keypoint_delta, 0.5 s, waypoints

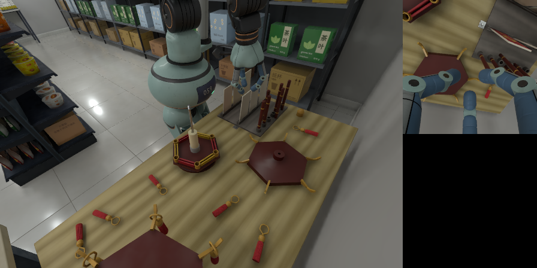R 126 317 544, 10 99 8, 77 -13 62, 28, tips 0 -22 146, 19 11 146, -19 11 146. Base. Camera 562, -5 69 72, 100 8 0

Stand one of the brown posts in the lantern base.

R594564549472497477480509484t500500500i500500500m500500500
